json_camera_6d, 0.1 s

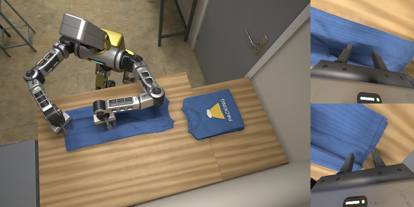R -513 150 1169, -1 46 89, -59 72 -37, 50. L -270 126 1153, 0 51 86, -96 25 -15, 60. Base. Camera 1223, 3 -38 -93
{"right": {"position": [-0.513, 0.150, 1.169], "rotation": [0.807, 0.529, -0.262, -0.590, 0.716, -0.374], "gripper": 0.050}, "left": {"position": [-0.270, 0.126, 1.153], "rotation": [0.295, 0.821, -0.488, -0.956, 0.254, -0.149], "gripper": 0.060}, "base": [0.000, 0.000, 0.000]}

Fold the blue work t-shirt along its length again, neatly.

{"right": {"position": [-0.514, 0.146, 1.171], "rotation": [0.786, 0.546, -0.290, -0.618, 0.693, -0.370], "gripper": 0.050}, "left": {"position": [-0.277, 0.129, 1.151], "rotation": [0.295, 0.821, -0.488, -0.955, 0.254, -0.150], "gripper": 0.060}, "base": [0.000, 0.000, 0.000]}
